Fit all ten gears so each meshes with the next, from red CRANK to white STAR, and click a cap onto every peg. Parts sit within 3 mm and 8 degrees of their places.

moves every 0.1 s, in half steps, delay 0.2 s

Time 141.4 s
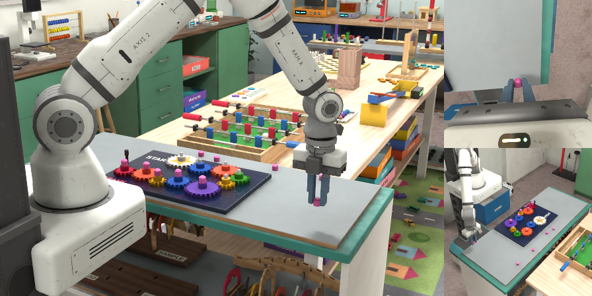C520 R549634547501600500587499451017e493507528

R422496578
R421498577
R421498577
R421500577
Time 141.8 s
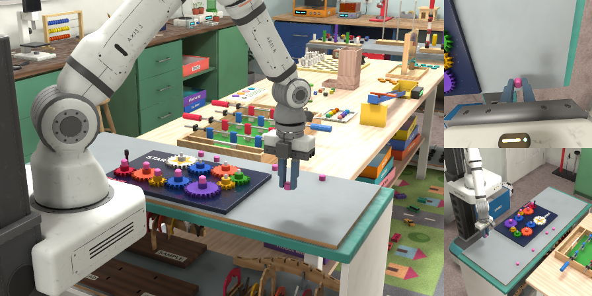C520 R532632565501600500587499450017e481500539

R422500578
R422500578
R421500577
R422504575
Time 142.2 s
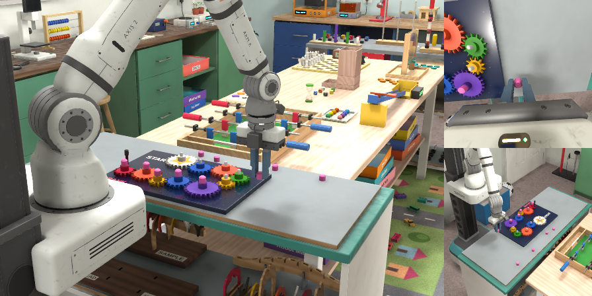C520 R518632579501600500587499450017e475498545

R425508572
R440514559
R460518539
R480516520
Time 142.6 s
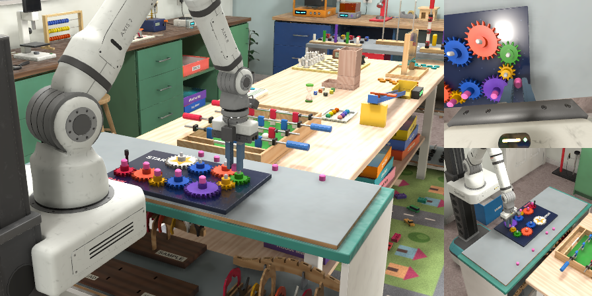C520 R503633594501600500587499450017e467498554

R492510509
hold
hold
R501500499
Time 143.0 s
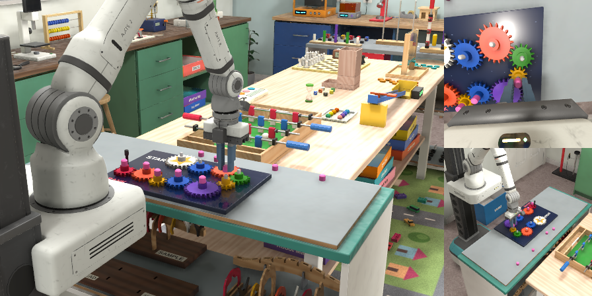C520 R499636598501600501587500451017e466500559

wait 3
R499506499
R499512499
R499518499
R500522500
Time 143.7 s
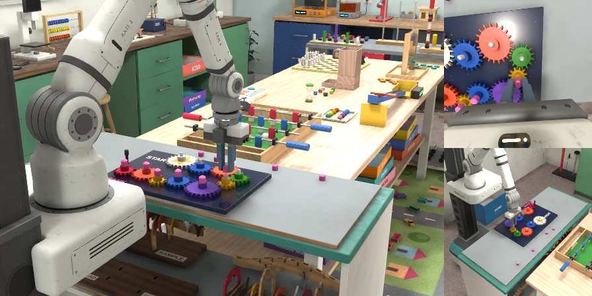C520 R499637598500600501587500451017e466501560

R500526500
R500528500
R500528500
R500534500499500501500
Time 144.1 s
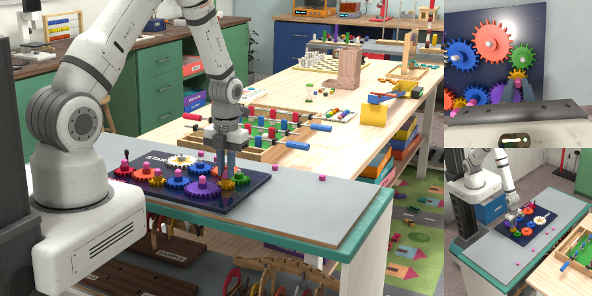C520 R499640598500600501587500451017e468503561

hold
R499526499
R499512499
R499498499
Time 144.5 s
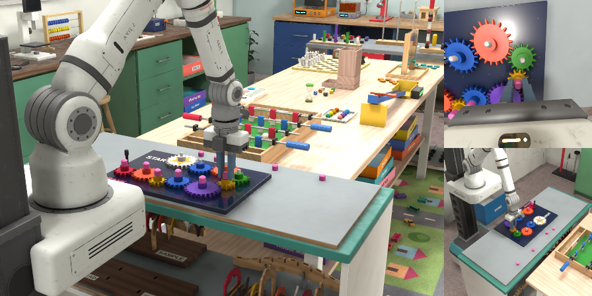C520 R499642598500600501587500450018e468504562

R499496499
hold
hold
R500496500500500500510
